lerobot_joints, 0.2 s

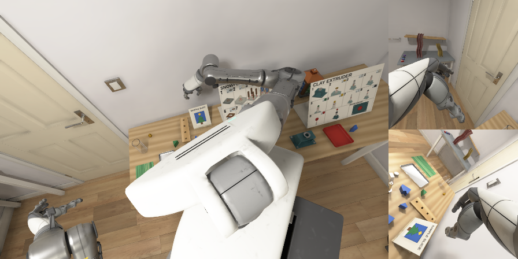R joints -17 65 12 127 69 -60 -26, 467 -493 1100, 18 -19 -97, 72 70 0, 27, tips 14 20 134, 17 81 135, 6 47 80, -11 44 71. L joints 22 36 -17 138 15 -89 90, 608 225 1258, 45 -52 -72, -83 -55 -11, 104, tips 9 10 133, 25 -112 135, 7 -113 135, -11 -113 131. Torso joints 928. Base. Camera 53 39 1853, 35 -38 -86, -88 -45 -15
{"right_j1.pos": -16.7, "right_j2.pos": 64.6, "right_j3.pos": 11.7, "right_j4.pos": 126.6, "right_j5.pos": 68.6, "right_j6.pos": -59.8, "right_j7.pos": -25.9, "right_grip.pos": 26, "right_thumb_x.pos": 13.6, "right_thumb_y.pos": 20.4, "right_thumb_z.pos": 133.8, "right_index_x.pos": 16.6, "right_index_y.pos": 80.7, "right_index_z.pos": 135.5, "right_middle_x.pos": 6.5, "right_middle_y.pos": 47.1, "right_middle_z.pos": 79.9, "right_ring_x.pos": -10.6, "right_ring_y.pos": 43.5, "right_ring_z.pos": 71.3, "left_j1.pos": 22.3, "left_j2.pos": 35.7, "left_j3.pos": -17.0, "left_j4.pos": 137.7, "left_j5.pos": 14.8, "left_j6.pos": -88.9, "left_j7.pos": 90.1, "left_grip.pos": 100, "left_thumb_x.pos": 8.8, "left_thumb_y.pos": 9.9, "left_thumb_z.pos": 133.1, "left_index_x.pos": 24.9, "left_index_y.pos": -112.5, "left_index_z.pos": 134.8, "left_middle_x.pos": 6.5, "left_middle_y.pos": -112.6, "left_middle_z.pos": 135.3, "left_ring_x.pos": -11.4, "left_ring_y.pos": -113.2, "left_ring_z.pos": 131.3, "t1.pos": 928.1, "forward.pos": 0.0, "left.pos": 0.0, "turn_left.pos": 0.0}

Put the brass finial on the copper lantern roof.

{"right_j1.pos": -17.0, "right_j2.pos": 64.5, "right_j3.pos": 12.1, "right_j4.pos": 126.7, "right_j5.pos": 68.8, "right_j6.pos": -59.7, "right_j7.pos": -26.1, "right_grip.pos": 26, "right_thumb_x.pos": 13.5, "right_thumb_y.pos": 20.5, "right_thumb_z.pos": 133.8, "right_index_x.pos": 17.0, "right_index_y.pos": 80.5, "right_index_z.pos": 135.3, "right_middle_x.pos": 6.2, "right_middle_y.pos": 47.2, "right_middle_z.pos": 79.8, "right_ring_x.pos": -10.6, "right_ring_y.pos": 43.6, "right_ring_z.pos": 70.5, "left_j1.pos": 22.3, "left_j2.pos": 35.7, "left_j3.pos": -17.2, "left_j4.pos": 137.9, "left_j5.pos": 14.7, "left_j6.pos": -89.2, "left_j7.pos": 90.2, "left_grip.pos": 100, "left_thumb_x.pos": 8.8, "left_thumb_y.pos": 9.9, "left_thumb_z.pos": 133.1, "left_index_x.pos": 24.9, "left_index_y.pos": -112.5, "left_index_z.pos": 134.8, "left_middle_x.pos": 6.5, "left_middle_y.pos": -112.5, "left_middle_z.pos": 135.3, "left_ring_x.pos": -11.4, "left_ring_y.pos": -113.2, "left_ring_z.pos": 131.3, "t1.pos": 928.1, "forward.pos": 24.7, "left.pos": 28.9, "turn_left.pos": 1.4}
